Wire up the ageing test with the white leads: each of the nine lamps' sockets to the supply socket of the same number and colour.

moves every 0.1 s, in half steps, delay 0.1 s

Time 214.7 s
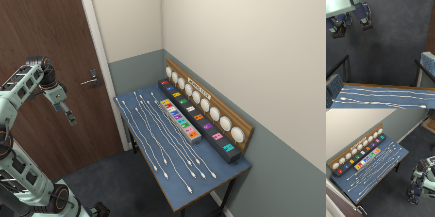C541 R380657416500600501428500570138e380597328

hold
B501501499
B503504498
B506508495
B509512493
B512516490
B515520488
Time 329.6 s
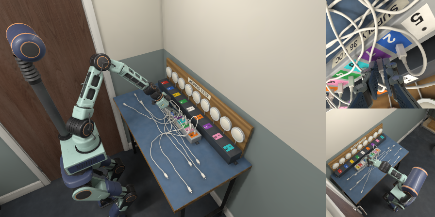C541 R519737500565576496507499600011e414623484

R496532500
R496530500
R494534499
R502504501499500502500
R499504502498500504500
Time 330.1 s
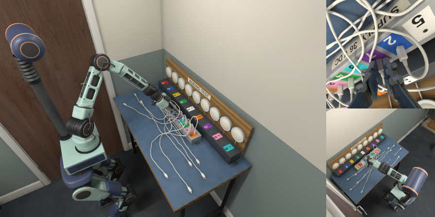C541 R519738500565576497507499600011e413625486

hold
R500504500
hold
hold
R497500501500498504500
R497498501
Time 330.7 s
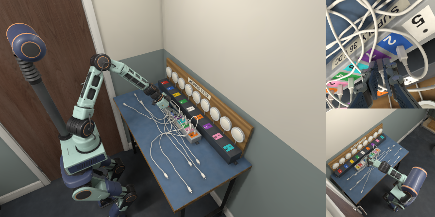C541 R519738500564576496507500600011e413624485

hold
hold
R500500500500500500500
hold
hold
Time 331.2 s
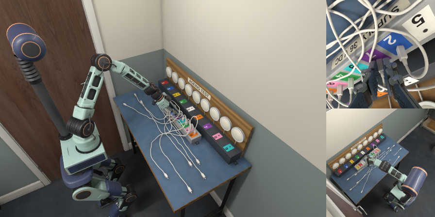C541 R519738500563577497506500600011e415623483

hold
R499500502500500500513
hold
hold
hold
R496494498
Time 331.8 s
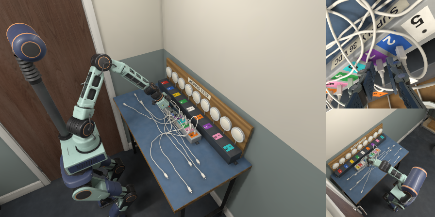C541 R519738500563577497506500600024e415623483

R486482498
R474470500501502503500
R465456505507506509500
R462448508512512518500
R458446510516516524500
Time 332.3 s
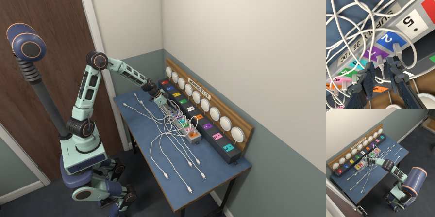C541 R513730501560580497509496600024e412617476

R457448519519518528500
R459456530519518528500
R461464540520516528500
R462472549520518530500
R464480552520518530500
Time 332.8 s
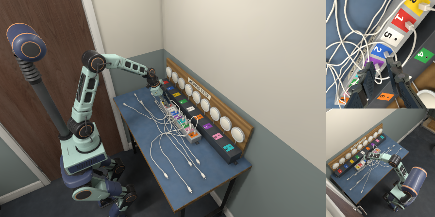C541 R502718508539592504528484595024e414609460

R468488558520518528500
R472494560520518528500
R475498559519518528500
R475504559519518528500
R474506561520518528500
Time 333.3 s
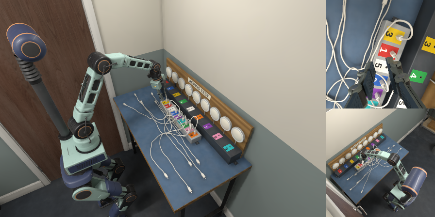C541 R495716522518597515547478586024e421612460

R477510558521518527500
R479514559521518527500
R477516558521516527500
R478520556520518528500
R478524556519518528500
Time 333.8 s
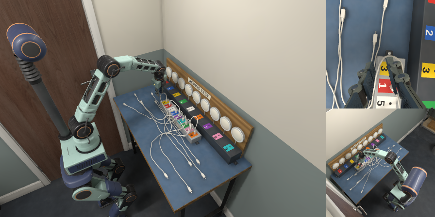C541 R487719540495594534567478570024e429618463

R478528556519518526500
R477532553521518527500
R481534550520518528500
R481536550520518528500
R481538550521518527500
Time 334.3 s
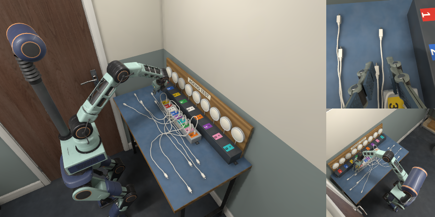C541 R482728554480583552583486554024e440627464

R480540546521518527500
R484540541519518526500
R488534532518518525500
R491522522513512516500
R494512513508506508500
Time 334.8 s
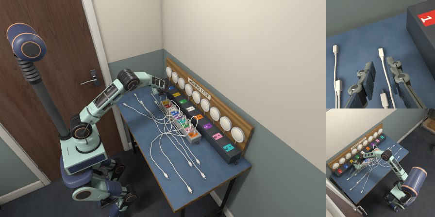C541 R477738565472566569592499538024e451639463

R498506506503502503500
hold
hold
hold
R491518520500502500494
R482534542
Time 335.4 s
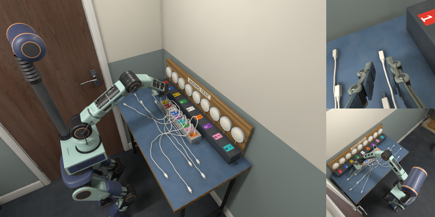C541 R477739567471564571593500537024e453642462

R477544553
R482540547
R487536536
R491530522
R495522511
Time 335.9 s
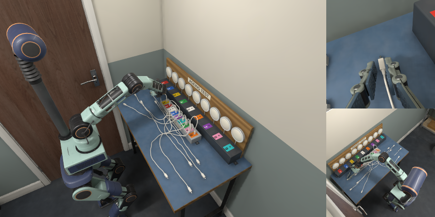C541 R473749578472564571593500537018e454651471

R499512506
R499506502
hold
hold
R499504502500502500482
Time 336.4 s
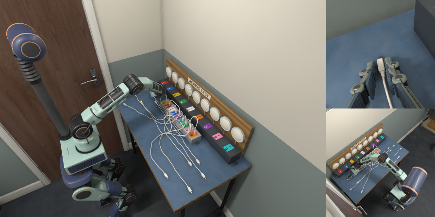C541 R472752580472564571593500536018e454653472

hold
hold
hold
hold
hold
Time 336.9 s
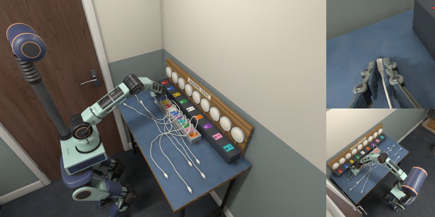C541 R472752580473564572594499535011e454653472

hold
hold
R498482499494494493500
R502460496487488486500
R508432491483484478500
R515420480481482474500
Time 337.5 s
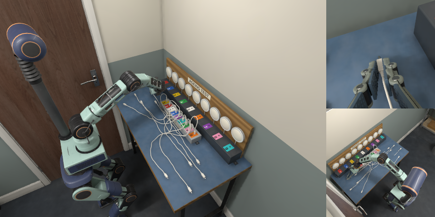C541 R472746579474570566591495541011e450649474

R519418471480482472500
R523424466480482472500
R527428462479482473500
R529434458479480473500
R531440453480480472500
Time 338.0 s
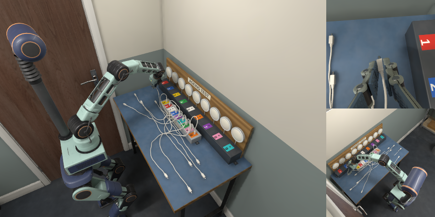C541 R478727572483585550581483556011e436633477

R531446448481482472500
R534452447481482474500
R535458443479482473500
R536468441479482473500
R536474441480482472500
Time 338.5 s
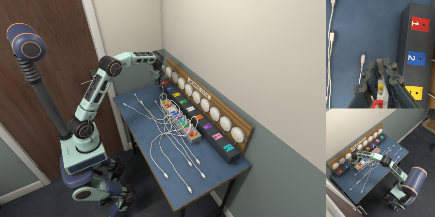C541 R488711556501595530563476574011e428625475

R538480438480482472500
R538486438480482472500
R538492436479482473500
R538498438479482473500
R538506438480482472500
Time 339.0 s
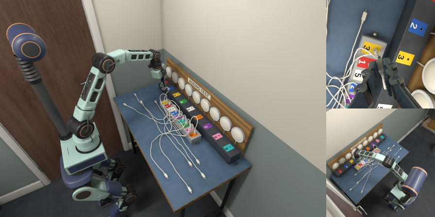C541 R497707541520597515545478586011e421618472

R537514440480482472500
R535526443481482472500
R536540448480482472500
R528558460480482472500
R516570474480484472500
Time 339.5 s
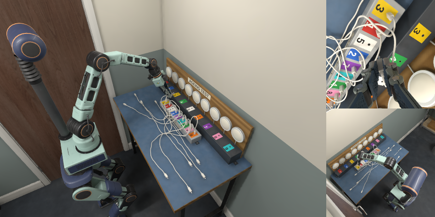C541 R506713525542591503524486596011e415615471

R506574487480482472500
R497568497481482472500e464530563
R494552499486488481500e468530554
R496534500492494488500e476524540
R497516501e489512519
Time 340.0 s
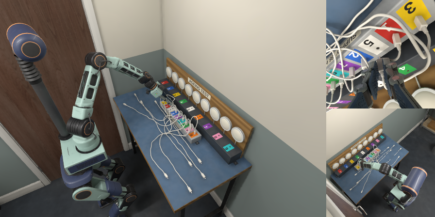C541 R508730521563577496507500600011e408621484

Re498504506
hold
hold
hold
hold
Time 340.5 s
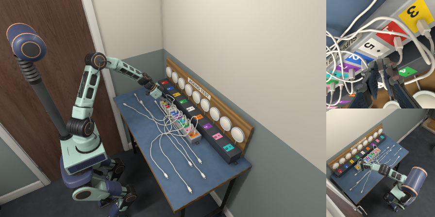C541 R508732521564577496506500600011e406623487

hold
hold
hold
hold
hold
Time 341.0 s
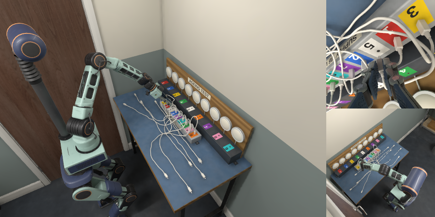C541 R508732521564577496506500600011e406623487

hold
hold
hold
hold
hold
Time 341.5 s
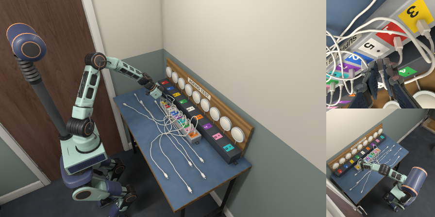C541 R508732521564577496506500600011e406623487

R500502500
R500506500
R502510501
R502512501
R500512500
R500510500
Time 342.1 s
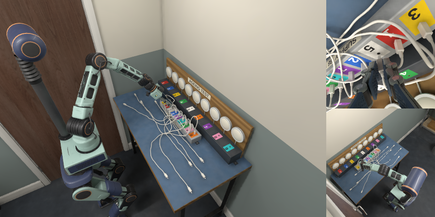C541 R508734521564577496506500600011e407624488

R500512500
R500512500
R500512500
R500514500
R498516499
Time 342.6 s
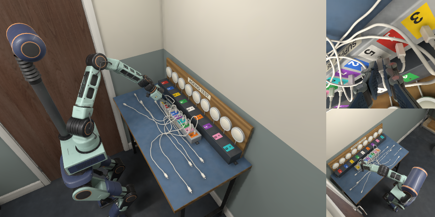C541 R508736521565576496506500600011e406625490

R498520499
R496522498
R496526500
R496530500
R496532500
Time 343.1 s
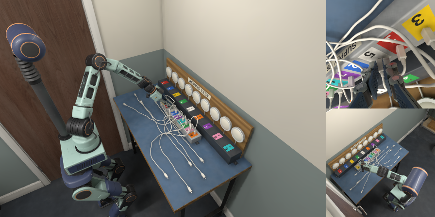C541 R508737521566575496506500600011e405627492

R494530499
R494534499
R502504501499500502500
R500504500498500504500
hold
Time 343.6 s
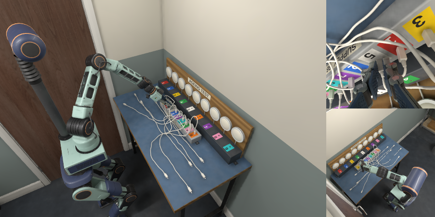C541 R508738522566575496506500600011e404628493

hold
hold
hold
R498500499500498504500
R498498499
hold
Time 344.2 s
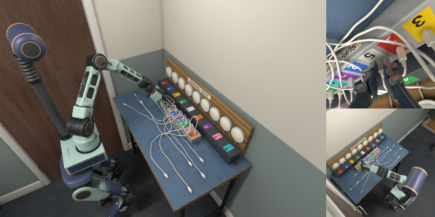C541 R508738521565576496506500600011e406627491

hold
R500500500
hold
hold
hold
R498500499500500500513
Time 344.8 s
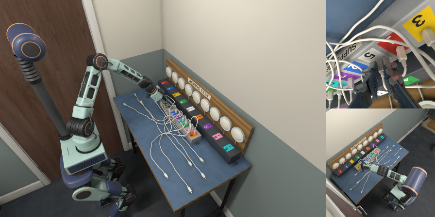C541 R508738521564577496506500600011e407626491

hold
hold
R502500501
R497494501
R485482500
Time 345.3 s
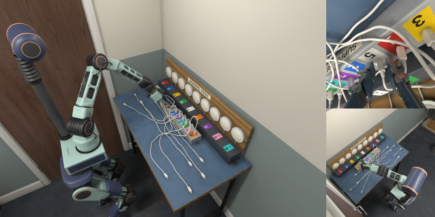C541 R508737521564577496506500600024e407626490

R472466499497498503500
R460452496489490506500
R456446490483484508500
R455446478479478513500
R459454465476476516500
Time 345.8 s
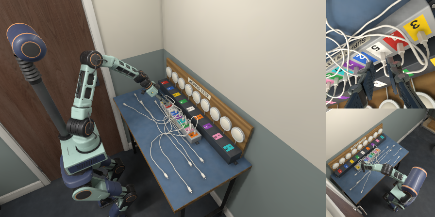C541 R499726520561579495497509600024e403618482

R467462451474474515500
R473470441474474515500
R478478434474476515500
R482484429474476515500
R487490429474474515500
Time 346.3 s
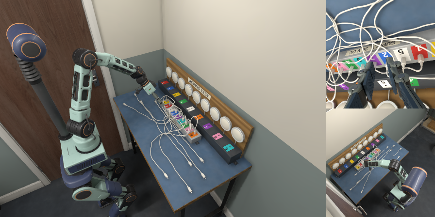C541 R490718505551585489471529591024e403608465

R490492428474474515500
R490496428474476515500
R490498428474476515500
R491498429474474515500
R491500429474474515500
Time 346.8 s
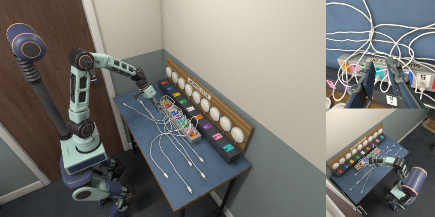C541 R487716485543588480446543572024e402604455

R491502429474476515500
R493504430474476515500
R494504428475476513500
R494506428475476513500
R494508428474474515500
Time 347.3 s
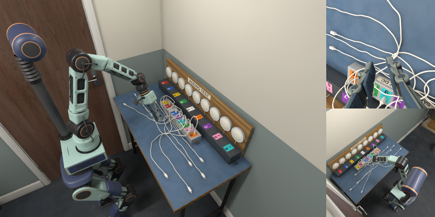C541 R485717466537587469425548546024e402602450

R493508430474474515500
R491510429474476515500
R493512430475476513500
R494514428474474515500
R493514430474474515500
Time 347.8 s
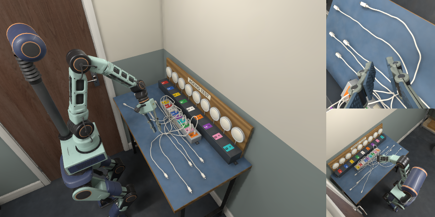C541 R483720446534584457411544515024e402602447

R493516430475476513500
R495520430475476513500
R497522431475474513500
R497524431474474515500
R499526432474474515500
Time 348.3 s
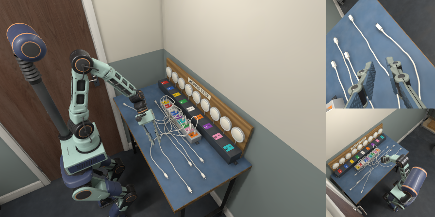C541 R481725427535577446406531483024e405602447

R502530434475474513500
R506534435475476513500
R511536439475476513500
R513534449477474514500
R512530462479476513500
